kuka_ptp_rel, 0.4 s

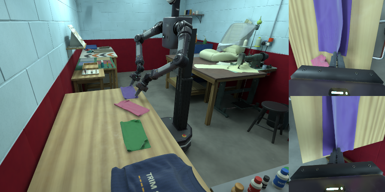R joints 62 33 -127 90 -3 -44 26, 465 -132 833, 56 8 -82, 82 11 57, 2. L joints 25 40 -78 90 1 -44 -17, 466 132 832, 56 -8 -82, -81 12 -57, 2. Torso joints 911. Base. Camera 788 1480 1463, -26 -87 -42, -96 29 0

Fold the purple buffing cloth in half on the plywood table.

R: PTP_REL {A1 -3.46, A2 0.73, A3 1.84, A4 -0.67, A5 3.45, A6 -0.69, A7 -4.29}
R: GRIP(0.0)
L: PTP_REL {A1 -0.66, A2 -0.19, A3 -1.26, A4 -0.38, A5 2.16, A6 0.30, A7 -0.69}
L: GRIP(0.0)
